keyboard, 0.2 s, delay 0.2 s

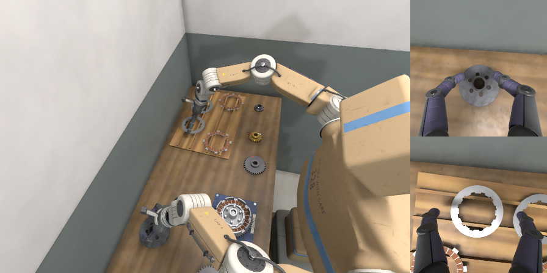R -106 844 770, -33 94 7, 21 0 98, 126, tips 0 -82 142, 0 81 142. L -245 810 240, -64 77 9, 14 0 99, 54, tips 0 36 146, 0 -35 147. Base. Camera 896, -4 79 61, 100 5 0

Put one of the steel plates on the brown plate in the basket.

R> d1 s2 L> x1
